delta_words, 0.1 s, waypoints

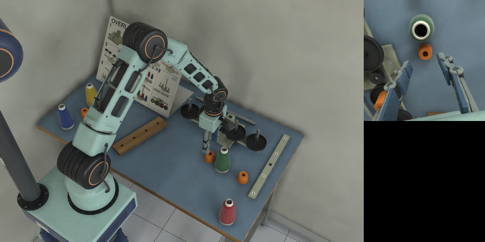R 97 1227 956, -1 100 0, -53 -1 -85, 55. Base. Camera 2083, -1 75 66, 100 1 0

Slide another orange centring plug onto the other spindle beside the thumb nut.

R left 1 down 16 near 5 cw 1 B500500500
